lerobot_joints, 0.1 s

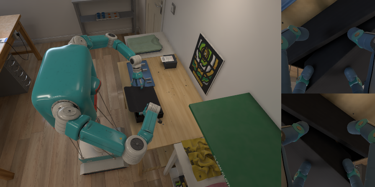R joints 68 46 -82 97 -88 52 65, 439 -103 93, -4 42 -91, -99 10 8, 69, tips 0 -42 123, 42 0 123, 0 41 123, -48 0 123. L joints 47 53 -60 107 -102 63 72, 420 160 93, 4 -43 -90, 96 26 -8, 70, tips 0 43 123, 42 0 123, 0 -41 123, -45 0 122. Torso joints 512. Base. Camera 296 -665 1058, 10 61 -78, 99 -16 0
{"right_j1.pos": 67.7, "right_j2.pos": 46.1, "right_j3.pos": -81.9, "right_j4.pos": 96.8, "right_j5.pos": -88.1, "right_j6.pos": 52.4, "right_j7.pos": 65.5, "right_grip.pos": 55, "right_thumb_x.pos": 0.0, "right_thumb_y.pos": -42.3, "right_thumb_z.pos": 122.9, "right_index_x.pos": 42.1, "right_index_y.pos": 0.0, "right_index_z.pos": 123.4, "right_middle_x.pos": 0.0, "right_middle_y.pos": 40.6, "right_middle_z.pos": 123.0, "right_ring_x.pos": -47.8, "right_ring_y.pos": 0.0, "right_ring_z.pos": 122.9, "left_j1.pos": 47.2, "left_j2.pos": 52.8, "left_j3.pos": -59.5, "left_j4.pos": 107.1, "left_j5.pos": -101.8, "left_j6.pos": 62.9, "left_j7.pos": 72.1, "left_grip.pos": 56, "left_thumb_x.pos": 0.0, "left_thumb_y.pos": 42.5, "left_thumb_z.pos": 123.3, "left_index_x.pos": 42.2, "left_index_y.pos": 0.0, "left_index_z.pos": 123.4, "left_middle_x.pos": 0.0, "left_middle_y.pos": -41.0, "left_middle_z.pos": 122.5, "left_ring_x.pos": -45.5, "left_ring_y.pos": 0.0, "left_ring_z.pos": 122.1, "t1.pos": 511.9, "forward.pos": 0.0, "left.pos": 0.0, "turn_left.pos": 0.0}

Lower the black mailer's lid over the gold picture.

{"right_j1.pos": 68.7, "right_j2.pos": 46.5, "right_j3.pos": -82.2, "right_j4.pos": 97.7, "right_j5.pos": -88.0, "right_j6.pos": 53.9, "right_j7.pos": 66.4, "right_grip.pos": 84, "right_thumb_x.pos": 0.0, "right_thumb_y.pos": -61.3, "right_thumb_z.pos": 122.9, "right_index_x.pos": 61.1, "right_index_y.pos": 0.0, "right_index_z.pos": 123.4, "right_middle_x.pos": 0.0, "right_middle_y.pos": 65.6, "right_middle_z.pos": 122.0, "right_ring_x.pos": -54.8, "right_ring_y.pos": 0.0, "right_ring_z.pos": 124.9, "left_j1.pos": 47.8, "left_j2.pos": 53.6, "left_j3.pos": -59.5, "left_j4.pos": 108.0, "left_j5.pos": -101.2, "left_j6.pos": 64.4, "left_j7.pos": 72.7, "left_grip.pos": 84, "left_thumb_x.pos": 0.0, "left_thumb_y.pos": 60.5, "left_thumb_z.pos": 123.3, "left_index_x.pos": 61.2, "left_index_y.pos": 0.0, "left_index_z.pos": 123.4, "left_middle_x.pos": 0.0, "left_middle_y.pos": -65.9, "left_middle_z.pos": 122.5, "left_ring_x.pos": -59.5, "left_ring_y.pos": 0.0, "left_ring_z.pos": 124.1, "t1.pos": 511.3, "forward.pos": 0.0, "left.pos": 0.0, "turn_left.pos": 0.0}
